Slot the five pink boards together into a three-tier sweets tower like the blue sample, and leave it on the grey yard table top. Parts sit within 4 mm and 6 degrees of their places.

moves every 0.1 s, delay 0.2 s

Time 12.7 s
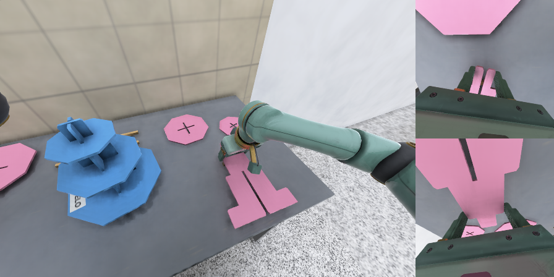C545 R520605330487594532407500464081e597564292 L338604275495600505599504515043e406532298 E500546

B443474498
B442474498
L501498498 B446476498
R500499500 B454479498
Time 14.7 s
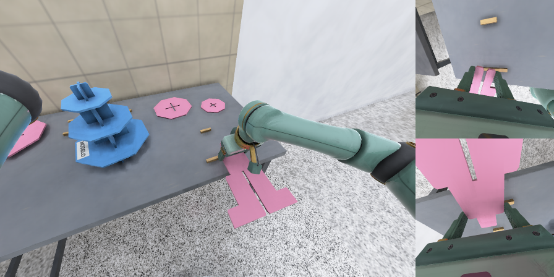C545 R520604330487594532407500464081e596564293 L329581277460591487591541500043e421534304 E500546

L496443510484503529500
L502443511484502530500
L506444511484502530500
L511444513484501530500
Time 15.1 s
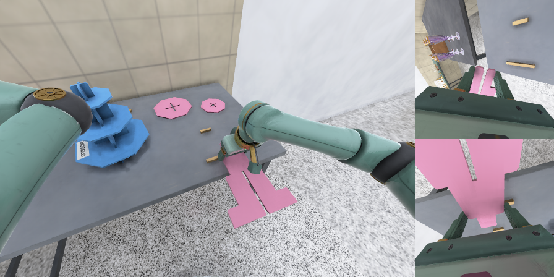C545 R520604330487594532407500464081e596564293 L327557281427562473567572484043e435546306 E500546

L515444514484500530500
L521444516485500531500
R500498500 L526444517485500532500
R502491502501499501500 L531445518485499532500
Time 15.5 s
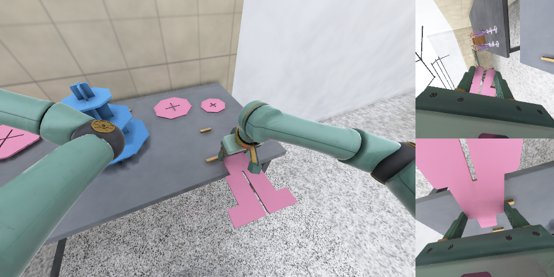C545 R520604330487594532407500464081e596564293 L332537286410525465537587468043e443559304 E500546

R504483504502498503500 L536447520485498532500
R506476505503497504500 L542450521485498532500
R507471507504496505500 L546453521485497533500
R508467508504496506500 L551456522486497533500
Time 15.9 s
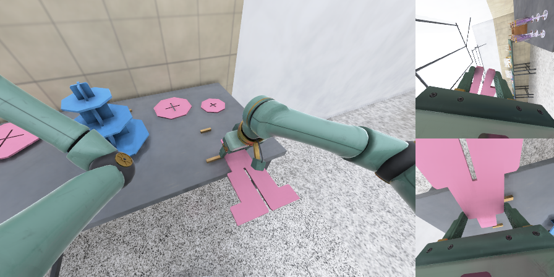C545 R521600331484593533408498462081e598563292 L346515295410477463498587450043e445576297 E500546

R508466509505496507500 L554459523486497533500e467529477
R508464511506495508500 L558463524486496533500e463523478
R508462511507494509500 L561468524486495533500e462517480
R508459512508494510500 L565473524486495533500e462511482
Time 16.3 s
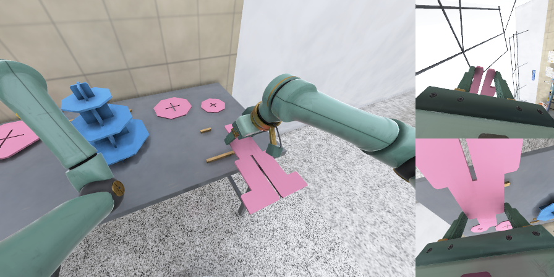C545 R525585336472588539411492455081e605558289 L371496306437428469462563432043e432592286 E500546

R509458512509494510500 L568477525486494533500e461505483
R509457513510494511500 L570483525486494533500e461500485
R509455514510494512500 L572488525486493533500e461495488
R509454514511493513500 L575494526486492533500e462491490
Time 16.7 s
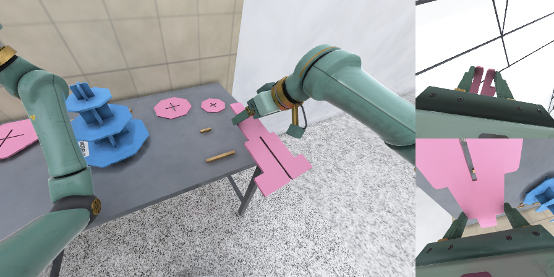C545 R528570340458579545416486447081e609556286 L395487315473406480448532421043e421595281 E500546

R509453515512493514500 L575499526487492533500e463486492
R508452515512493514500 L576505526486491533500e464482494
R508452515512493514500 L575510526486489533500e466478496
R508452515513493515500 L573515526487488532500e469474499
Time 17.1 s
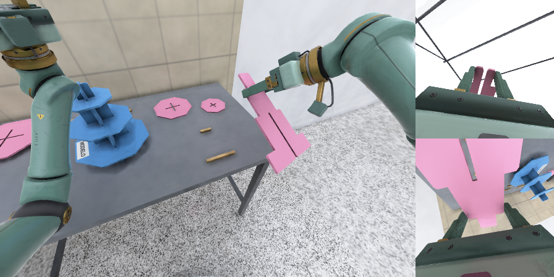C545 R532549347438559551427480435081e614556282 L430487327525403501454487412043e403590277 E500546

R509452516513494515500 L572520526487487532500
R508452516513494515500 L571526526487486532500
R508452516513494515500 L567530526487485531500
R507453516513494515500 L562533525489484530500
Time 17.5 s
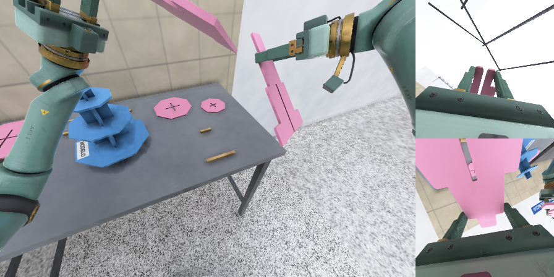C545 R535529354423535553438479424081e612558283 L461495339562426525484456412043e392579278 E500546

R507454515513494514500 L557535524490483529500
R506455515513494514500 L551536523492482527500
R506456515513495514500 L546536522493482525500
R505458515512496513500 L543536521494482524500e515458523
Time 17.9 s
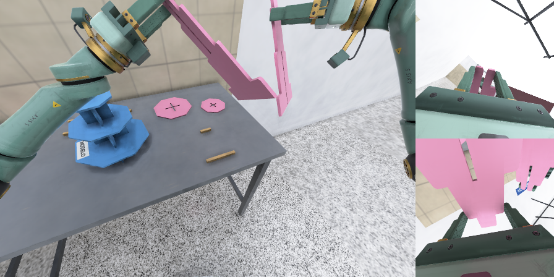C545 R537513360414512550449482416081e607558287 L483508348576456547520446418043e389566282 E500546

R504460515512496512500 L542537520496481524500e526466526
R502464514511496511500 L541538520498480524500e537475528
R500469514510497510500 L540538520500480523500e546484528
R498473512510498509500 L542539520502480522500e556493527
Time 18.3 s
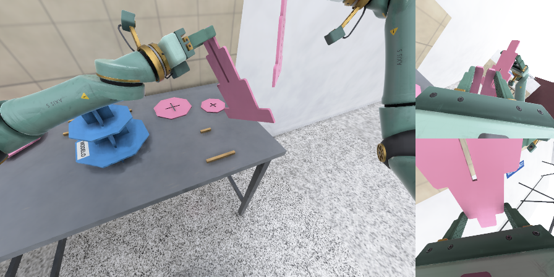C545 R539494368410486542459490409081e595555296 L503526358568488572562458434043e399548295 E500546

R496478510509499508500 L544541519504480522500
R494485508508500506500 L543539517505481520500
R493491506507500504500 L539534514506484518500
R493496503505501503500 L529525509505489513500
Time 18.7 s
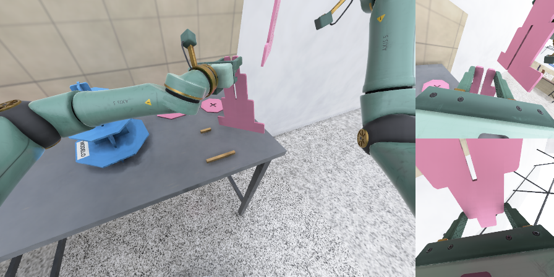C545 R538485372412471537462498407081e586551300 L521543366547502588587486453043e424547304 E500546

R494499501 L519516505503494508500
R496499500501500500500 L509507502
R498499499501500500500
hold
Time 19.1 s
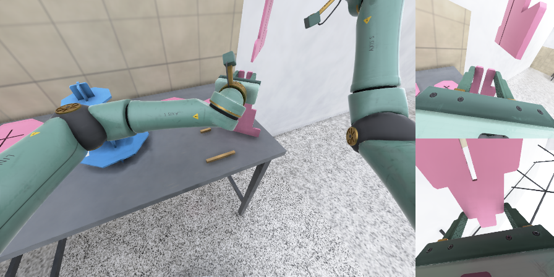C545 R536484374413467536462501408081e583552301 L530551369538503593593500462043e438550306 E500546

L499498499501500500500
hold
hold
hold
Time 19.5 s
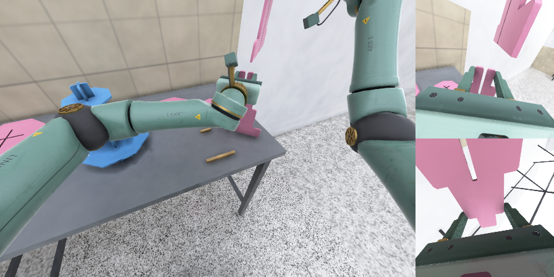C545 R536485374413466536462502408081e583552301 L530551369538503593593500462043e438550306 E500546

hold
R500498498
hold
hold
R500499498
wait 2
R489512501501500499500 L499498498497500502500
R481525503501499498500 L498498497495500503500
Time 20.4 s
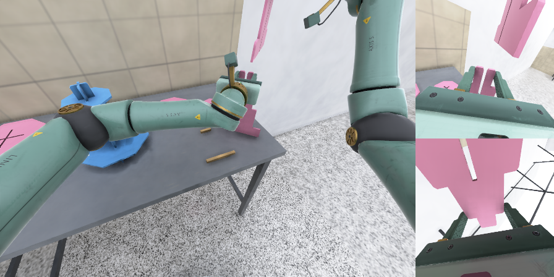C545 R536484373413466536462502408081e583552301 L530551369538502593593500462043e438550306 E500546

R484525502 L498501498496500502500
R494517500 L499505499
R500515498 L500506499
R500519499 L500505499
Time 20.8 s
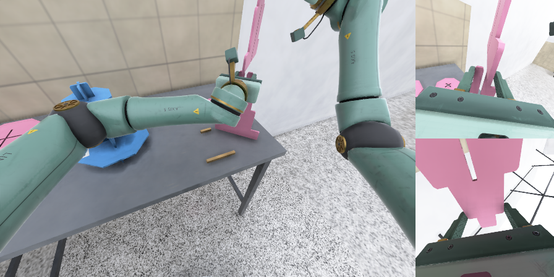C545 R530493374412467535462503407081e581558301 L529552369537508592593501462043e438549306 E500546

R499522499
R499526499
R500533499
R500540499
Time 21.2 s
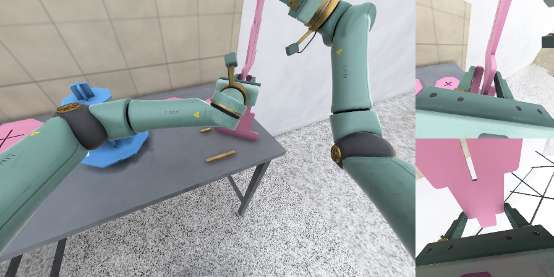C545 R530503374412467535462503407081e581565299 L529553369537508592593501462043e438550306 E500546

R499544500
R498544498
R497537493
R495531488
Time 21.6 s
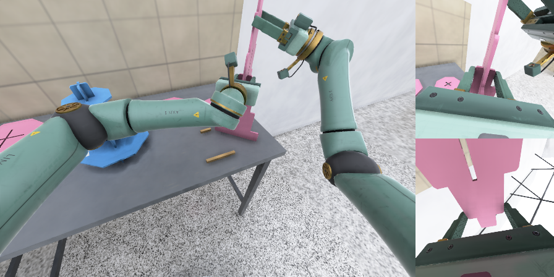C545 R530520374412467534463503407081e579577294 L529553369537508592593501462043e437550306 E500546

R493521485
R493514484
R495507488
R497505494
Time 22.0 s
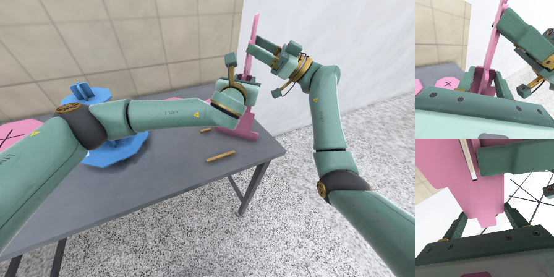C545 R528530369412467535462503407081e579586288 L529553369537508592593501462043e438550306 E500546

R499505498
R500508499
R500510499
R499511499
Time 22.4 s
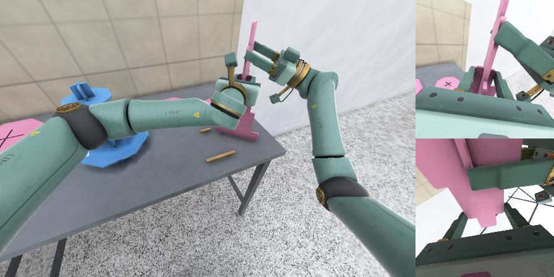C545 R528533367412467534463503407081e578588287 L529553369537508592593501462043e438550306 E500546

R500507499
R500502499
hold
hold
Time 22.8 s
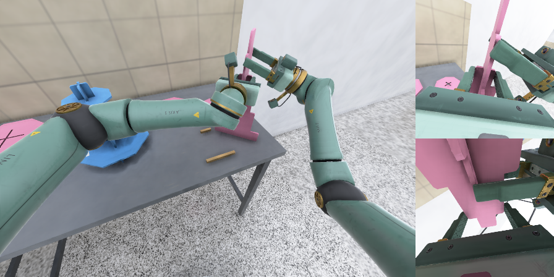C545 R528537367412467534463503407081e578590286 L529553369537508592593501462043e438550306 E500546

R500498500499500500500 L500500499500500500528
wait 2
R500500499 L499500497
R500501499 L495499489
R500502499 L491497478
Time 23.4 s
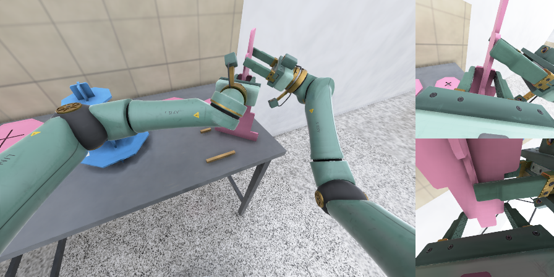C545 R528536368412468534463503407081e578589286 L529553369537508592593501462043e438550306 E500546

R500507499 L487495466
R500515499 L484495459
R500527499 L484496460e485507497
R499537499 L486496466
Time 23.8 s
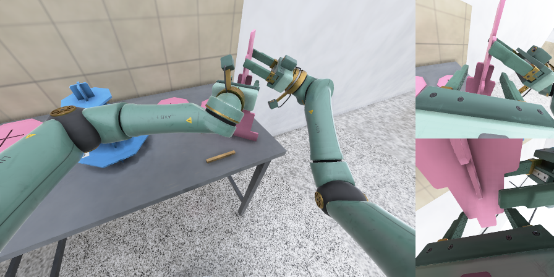C545 R528539368412467535463503407081e577591285 L525553358538508592593501462071e432553305 E500546

R500543499 L491498477
R500543500 L495499487
R500537500499500500500 L498499495
R499528499
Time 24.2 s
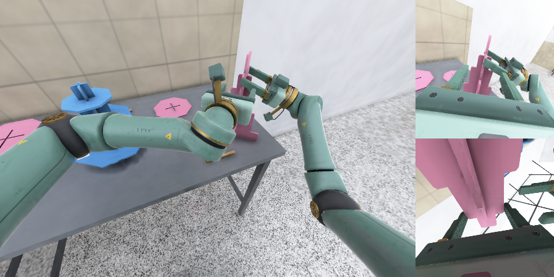C545 R528555368412467534463503407081e574597280 L520552347538508592593501462071e428555304 E500546

R499518499
R500510499
R500504500
hold
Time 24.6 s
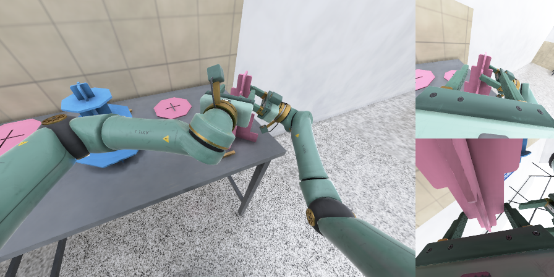C545 R528566368412467535463502407081e573599278 L520551346537508592593501462071e428555304 E500546

hold
hold
hold
R500500500
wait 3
R500499500
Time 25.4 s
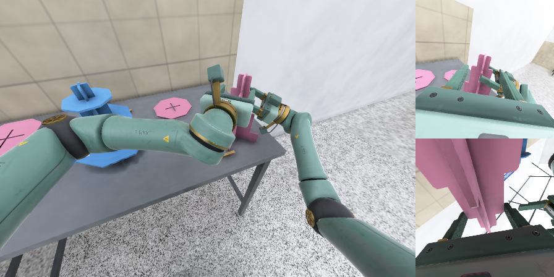C545 R528566367412467534463503407081e573599278 L520552346537508592593501462071e428555304 E500546

hold
hold
L500499499
R500500499500500500528 L500499499500500500465
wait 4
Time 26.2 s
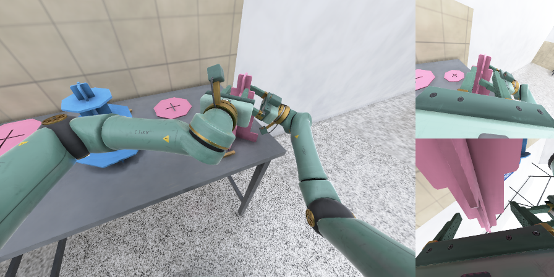C545 R528566367412467534463503407109e573599278 L520551346537508592593501462036e428555304 E500546

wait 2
R509503496 L507494501501502501500
R523508491 L518484505503506501500
R532503489502500496500 L530476506504512501500
R533488491504500491500 L536472504503516502500
R526467496507499484500 L535473500500519504500
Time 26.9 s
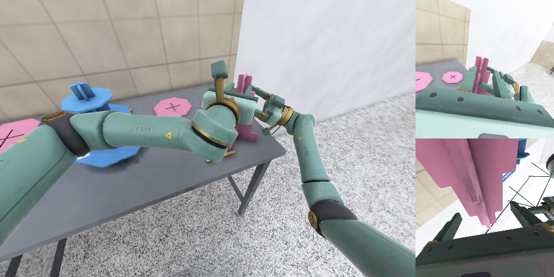C545 R534568365412468535463503407109e578600275 L525547347542507590590503457036e431550305 E500546

R517452502509497477500 L531477494496521506500
R509445506510495473500 L524483489493522507500
R504447507510494473500 L517488485490521508500
R499454506510493473500 L509493484487519508500
